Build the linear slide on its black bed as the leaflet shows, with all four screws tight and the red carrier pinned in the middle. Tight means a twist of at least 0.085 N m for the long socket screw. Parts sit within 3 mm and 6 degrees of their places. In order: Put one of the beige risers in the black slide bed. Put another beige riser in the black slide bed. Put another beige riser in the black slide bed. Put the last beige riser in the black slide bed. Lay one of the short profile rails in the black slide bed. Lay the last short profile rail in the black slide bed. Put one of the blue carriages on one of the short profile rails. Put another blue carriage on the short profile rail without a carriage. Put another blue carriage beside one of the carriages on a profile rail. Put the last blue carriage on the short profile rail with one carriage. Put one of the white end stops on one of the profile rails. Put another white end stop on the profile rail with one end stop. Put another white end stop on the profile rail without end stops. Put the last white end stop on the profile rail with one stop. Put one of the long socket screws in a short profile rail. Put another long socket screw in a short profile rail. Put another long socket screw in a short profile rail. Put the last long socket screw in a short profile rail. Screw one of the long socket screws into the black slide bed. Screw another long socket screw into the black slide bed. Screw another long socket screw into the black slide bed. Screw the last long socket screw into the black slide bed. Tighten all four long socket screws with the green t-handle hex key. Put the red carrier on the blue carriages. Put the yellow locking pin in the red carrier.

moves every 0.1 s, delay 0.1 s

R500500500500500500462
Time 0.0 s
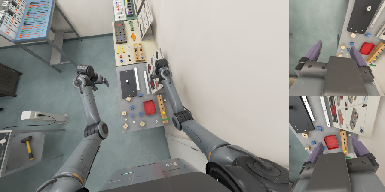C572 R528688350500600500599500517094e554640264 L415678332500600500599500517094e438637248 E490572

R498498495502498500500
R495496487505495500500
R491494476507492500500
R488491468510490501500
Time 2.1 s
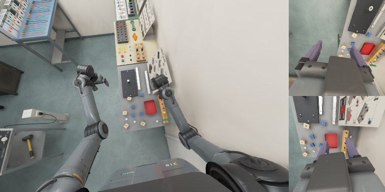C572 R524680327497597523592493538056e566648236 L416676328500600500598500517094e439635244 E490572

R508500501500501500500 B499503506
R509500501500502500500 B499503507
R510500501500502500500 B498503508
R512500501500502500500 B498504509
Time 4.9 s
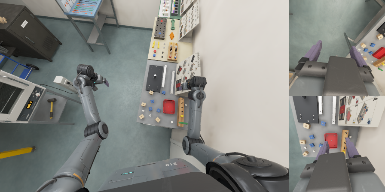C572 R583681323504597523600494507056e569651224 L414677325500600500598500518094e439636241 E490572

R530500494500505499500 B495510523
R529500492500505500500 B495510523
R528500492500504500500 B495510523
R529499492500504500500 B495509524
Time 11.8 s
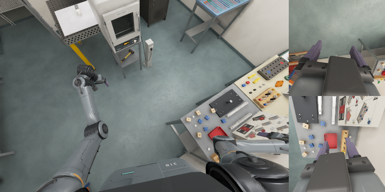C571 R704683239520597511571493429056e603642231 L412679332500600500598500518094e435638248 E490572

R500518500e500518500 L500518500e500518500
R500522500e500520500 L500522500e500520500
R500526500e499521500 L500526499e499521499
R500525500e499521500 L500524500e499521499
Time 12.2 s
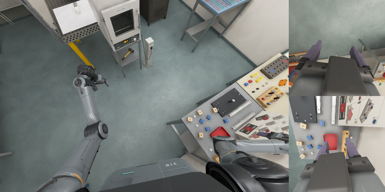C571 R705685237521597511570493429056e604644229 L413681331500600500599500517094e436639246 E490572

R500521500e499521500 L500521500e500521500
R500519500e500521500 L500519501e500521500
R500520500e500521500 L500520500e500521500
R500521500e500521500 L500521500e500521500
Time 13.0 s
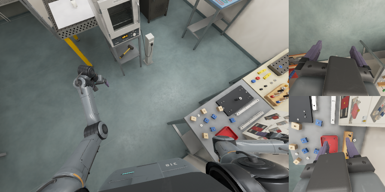C572 R705685234521597511570493429056e604644227 L413681329500600500599500517094e436639244 E490572

R500520500e500520500 L500520500e500520500
R500520500e500520500 L500521500e500520500
R500521500e500520500 L500521500e500520500
R500520500e500520500 L500519500e500520500
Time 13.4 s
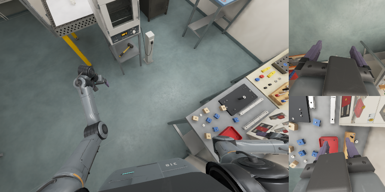C572 R707685235520597511570493429056e606643228 L415681329500600500599500517094e437638245 E490572

R500519500e500520500 L500518500e500520500
R500519500e500520500 L500519500e500520500
R500520500e500520500 L500521500e500520500
R500520500e500520500 L500520500e500520500
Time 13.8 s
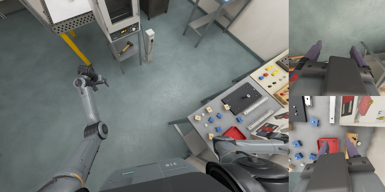C572 R705686237520597511570493429056e604644230 L414682331500600500599500517094e436640246 E490572

R500519500e500520500 L500519500e500520500
R500517500e500520500 L500517500e501520501
R500513500e501519500 L500514500e502519502
R500508500e501512500 L500508500e501512501
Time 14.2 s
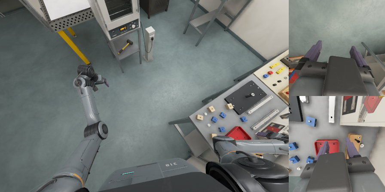C572 R703683229521597511569493428056e602643224 L413679329500600500599500515094e434638244 E490572

Re500504500
hold
hold
hold
R500501500 L500501500
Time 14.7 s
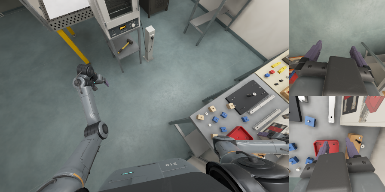C572 R709683237521597511570493429056e608643230 L417679331500600500599500517094e440639247 E490572

R498501500
R489502500500497500500
R477503500501493501500
R463505500502490501500
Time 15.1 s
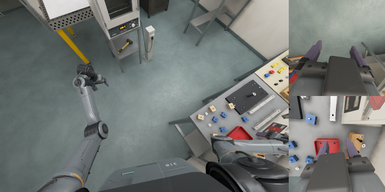C572 R704684237519597513574494433056e604645231 L417679331500600500599500517094e440639247 E490572

R453506500502487501500
R448507500502485502500
R447506500503485502500
R447506500503485501500
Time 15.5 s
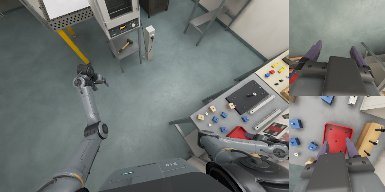C572 R682686237514597520586498450056e586649239 L417679331500600500599500517094e440639247 E490572

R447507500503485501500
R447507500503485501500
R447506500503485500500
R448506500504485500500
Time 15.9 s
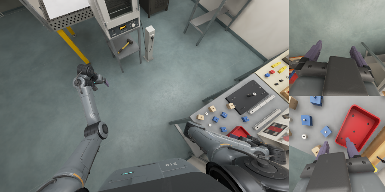C572 R661688237510596526595499468056e573649248 L417679331500600500599500517094e440639247 E490572

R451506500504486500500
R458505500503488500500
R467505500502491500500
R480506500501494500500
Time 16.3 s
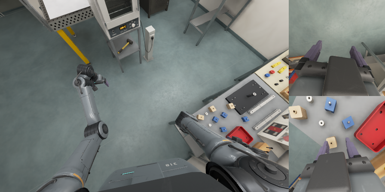C572 R640691237504594533599500488056e560641263 L417679331500600500599500517094e440639247 E490572

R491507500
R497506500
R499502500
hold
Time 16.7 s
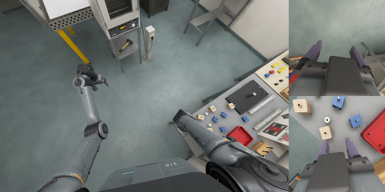C572 R637693237503594534600500491056e558641264 L417679331500600500599500517094e440639247 E490572

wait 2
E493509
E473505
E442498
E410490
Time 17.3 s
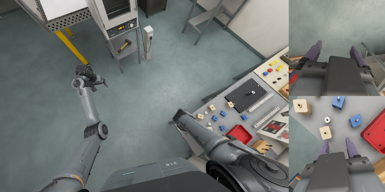C572 R637693239503594534600500492056e558641264 L416679329500600500598500519094e440639246 E488572

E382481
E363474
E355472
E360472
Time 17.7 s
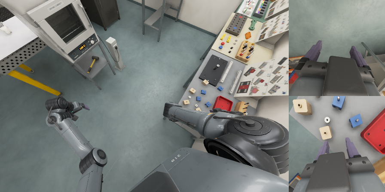C569 R621690287489594532595500532056e538638279 L382676283500600500583500556094e437635216 E462568

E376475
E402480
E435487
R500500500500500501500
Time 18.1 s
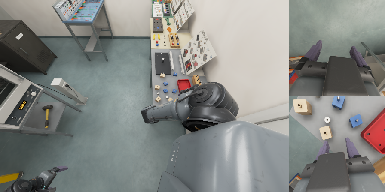C563 R573689342473594521561500579056e508637289 L376675205500600500538500593094e460635180 E427561

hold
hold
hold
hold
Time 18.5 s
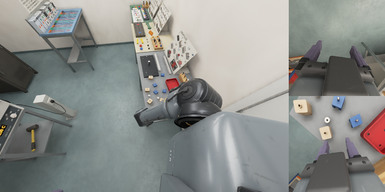C560 R554692355470594516548500588056e498639294 L380678191500600500524500597094e467637179 E423560

hold
R498500500
R490500497502498503500
R481500495503497506500e483489504
R476499494503497507500e481487502
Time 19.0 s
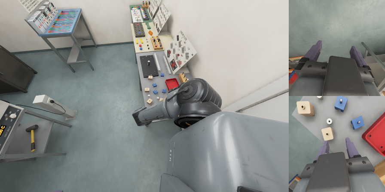C560 R551692355466593518546500589056e496638295 L380678191500600500523500597094e467637179 E423560

R476499493503497507500e482487500
R481499495503498506500e487490500
R488499497502498504500e493494499
R494500499e497498499
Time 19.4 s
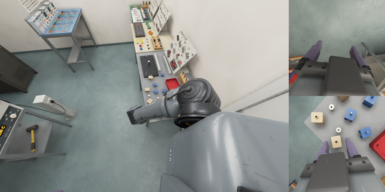C560 R542691353457588521543500590056e489633296 L380678191500600500523500597094e467637179 E423560

hold
R500500500
hold
hold
R500510500500501500500
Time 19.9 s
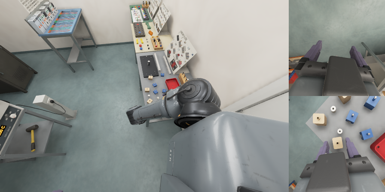C560 R541691352456588520542500591056e488632295 L380678191500600500523500597094e467637179 E423560

R500519500
R500520500
R500517500
R500512500
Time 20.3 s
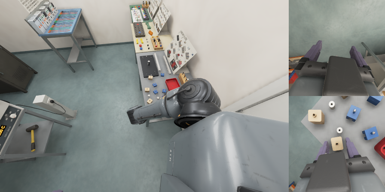C560 R541699353456588521543500590056e489633296 L380678191500600500523500597094e467637179 E423560

R501506500500500500460
R501503500500500500460
R500501500500500500460
hold
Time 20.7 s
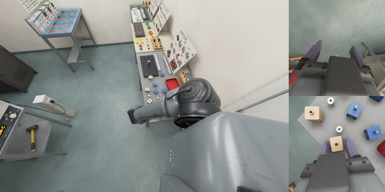C560 R541701353456587521543500590053e489633296 L380678191500600500523500597094e467637179 E423560

R500500500500500500460
R500500500500500500490
R500500500500500500490
R500500500500500500490
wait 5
R500495500
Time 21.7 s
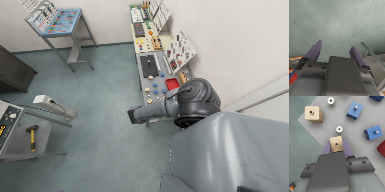C560 R541701352456587521543500590036e489633296 L380678191500600500523500597094e467637179 E423560

R500489502500501499500
R498480510500504500500
R497473520500507500500
R496473534500510500500
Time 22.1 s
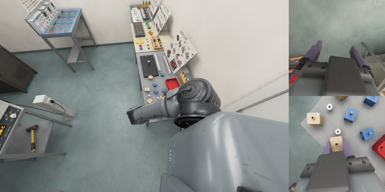C560 R540693357458588523548500587036e488633295 L380678191500600500523500597094e467637179 E423560

R495479542500513500500
R494488548500515501500
R493496551501516501500
R494499553501517500500
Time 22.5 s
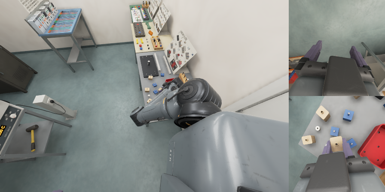C560 R538687375463588530564501577036e493636295 L380678191500600500523500597094e467637179 E423560

R494499553501517500500
R495500552501516500500
R494500552501516500500
R494500552500516500500
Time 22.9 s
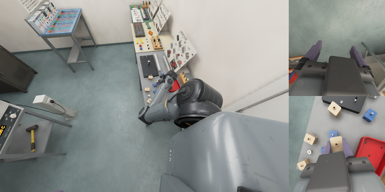C560 R536687401473588539583500556036e507644299 L380678191500600500523500597094e467637179 E423560

R495499552500517500500
R495499553501517500500
R495500552501516500500
R495502550501516500500
